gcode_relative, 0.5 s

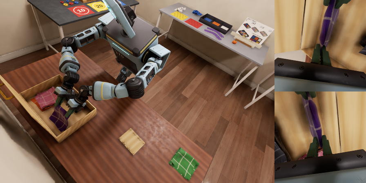R 690 -29 108, 68 9 -73, 73 2 68, 13. L 689 81 107, 69 -8 -72, -73 -1 -69, 4. Base. Camera 864 605 1005, -57 -30 -76, -64 74 19

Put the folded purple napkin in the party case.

T1 G91 G1 X-6.6 Y0.1 Z-8.8 A-0.3 B2.7 C0.0 S6.0
T2 G91 G1 X-6.3 Y0.1 Z-8.1 A-0.3 B3.0 C0.0 S0.0
